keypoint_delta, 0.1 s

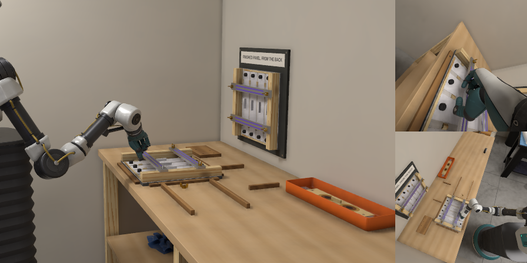R -210 460 1906, 34 94 7, -21 0 98, 14, tips 17 27 106, 17 67 108, 6 43 74, -10 40 66, -21 39 59. Base. Camera 509, 0 18 98, 100 -1 0

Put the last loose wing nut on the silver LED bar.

R541485465481505484489505495t500499501i500500500m500500500r500500499l499500499 B500500500
